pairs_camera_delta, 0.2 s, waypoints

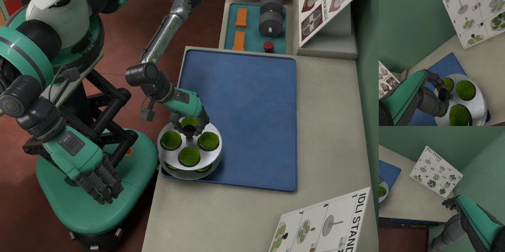R -192 100 877, 1 61 79, 85 42 -33, 96, tips 15 -12 123, 21 106 124, 4 106 125, -13 107 122, -28 104 102. L -2 9 1161, 3 60 80, -100 0 4, 25, tips 15 -27 124, 24 -67 125, 7 -68 125, -10 -43 56, -22 -42 51. Base. Camera 1073, -1 -61 -79

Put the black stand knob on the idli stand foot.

R: position x=+0 y=+0 z=+0 | L: position x=+0 y=+3 z=+5 rotation rx=-0.4 ry=+0.2 rz=+1.8 grip=-15 thumb thumb_x=+2 thumb_y=-15 thumb_z=-4 index index_x=-1 index_y=+8 index_z=-2 middle middle_x=-1 middle_y=+9 middle_z=-4 ring ring_x=+0 ring_y=+0 ring_z=+0 little little_x=+0 little_y=+0 little_z=+0 | base forward=+0 left=+0 turn_left=+0.0
